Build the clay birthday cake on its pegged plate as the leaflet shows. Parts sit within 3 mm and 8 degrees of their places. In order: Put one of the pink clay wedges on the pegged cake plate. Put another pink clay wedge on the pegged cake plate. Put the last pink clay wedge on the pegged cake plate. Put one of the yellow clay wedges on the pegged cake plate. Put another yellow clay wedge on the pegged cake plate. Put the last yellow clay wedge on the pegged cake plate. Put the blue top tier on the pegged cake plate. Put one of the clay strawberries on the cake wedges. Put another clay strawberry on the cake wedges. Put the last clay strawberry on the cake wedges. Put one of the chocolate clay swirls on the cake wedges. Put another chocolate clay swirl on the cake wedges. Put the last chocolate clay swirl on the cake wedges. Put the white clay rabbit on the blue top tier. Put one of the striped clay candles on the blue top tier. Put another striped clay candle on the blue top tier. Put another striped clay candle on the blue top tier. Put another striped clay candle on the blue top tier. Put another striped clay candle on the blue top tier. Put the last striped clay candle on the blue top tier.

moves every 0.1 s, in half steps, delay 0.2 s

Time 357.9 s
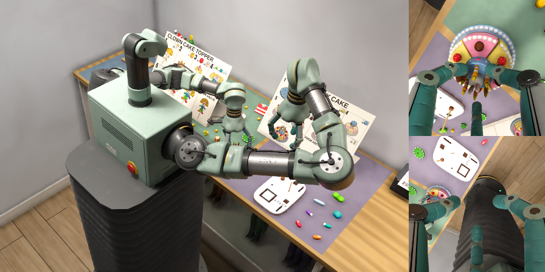C544 R573713476500600500434501424054t500465647i530517647m470518646e583676410 L539787540504599486450514585058t500522646i520488647m444467647e477737584

L494444498
L489424494504500501500
L473414487510500501500
L457410477518500504500
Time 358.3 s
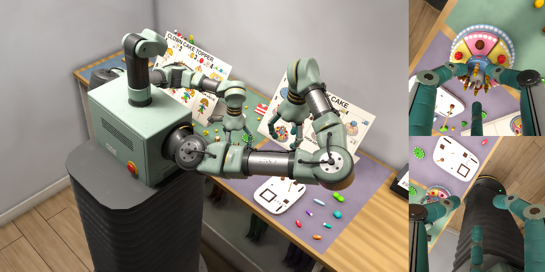C544 R573713476500600500434501424054t500465647i530517647m470518646e583676410 L539783540504599486450514585058t500522646i520488647m444467647e478733585

L445418469520500504500
L441428468519500506500
L446442472515500505500
L452454478513500504500
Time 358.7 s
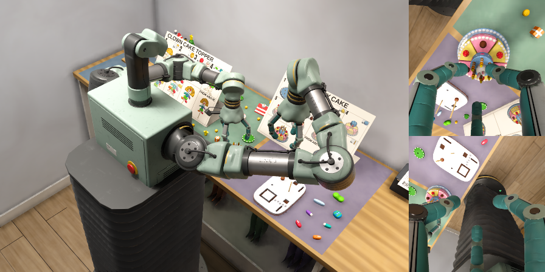C544 R573713476500600500434501424054t500465647i530517647m470518646e583676410 L534770537503600493450507586058t500522646i520488647m444467647e481723586

L467470485
hold
hold
hold
